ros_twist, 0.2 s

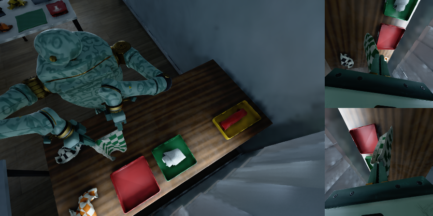R 492 -90 357, 32 24 -91, -94 0 -33, 3. L 489 46 355, 33 -24 -91, 94 1 34, 2. Base. Camera 763 118 1005, -37 21 -91, 50 87 0

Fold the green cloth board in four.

right_twist: {linear: {x: -0.106, y: 0.012, z: -0.073}, angular: {x: 0.03, y: 0.32, z: 0.00}}
right_gripper: {position: 0.004}
left_twist: {linear: {x: -0.107, y: 0.014, z: -0.073}, angular: {x: -0.03, y: 0.36, z: -0.01}}
left_gripper: {position: 0.003}
cmd_vel: {linear: {x: 0.000, y: 0.000}, angular: {z: 0.00}}
